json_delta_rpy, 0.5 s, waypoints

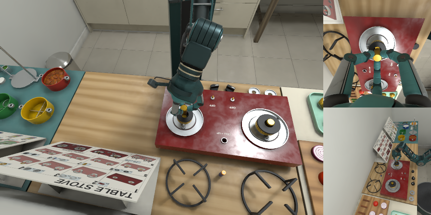R 510 -121 157, 0 -1 -100, -74 67 0, 19, tips 0 -16 152, 15 9 152, -17 10 152. Base. Camera 789 -173 654, -50 -4 -87, 7 99 -8

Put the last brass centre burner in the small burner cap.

{"arm": {"position": {"x": 1.3, "y": 5.3, "z": -6.1}, "rotation": {"roll": 0.5, "pitch": -0.4, "yaw": 0.7}, "grip": 0.03, "thumb": {"thumb_x": 0.0, "thumb_y": 12.2, "thumb_z": -5.6}, "index": {"index_x": -14.7, "index_y": -8.8, "index_z": -7.7}, "middle": {"middle_x": 15.4, "middle_y": -9.0, "middle_z": -8.4}}}
